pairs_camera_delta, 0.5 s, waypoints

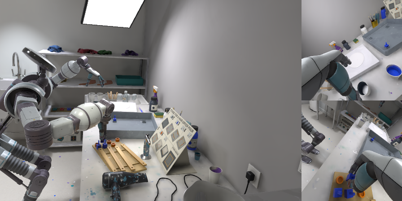R -326 250 1581, -4 100 8, -16 -8 98, 18, tips 21 39 152, 30 78 154, 5 78 154. L -535 -146 2245, -7 96 28, -99 -4 -13, 119, tips 21 14 152, 30 -130 154, 6 -130 154. Base. Camera 1560, 8 -96 -27

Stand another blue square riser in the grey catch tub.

R: position x=+23 y=-78 z=+53 rotation rx=-0.6 ry=+6.1 rz=+1.6 grip=-15 thumb thumb_x=+3 thumb_y=+26 thumb_z=-9 index index_x=-1 index_y=-18 index_z=-6 middle middle_x=+1 middle_y=-11 middle_z=-4 | L: position x=+0 y=+0 z=+0 | base forward=+0 left=+0 turn_left=+0.0
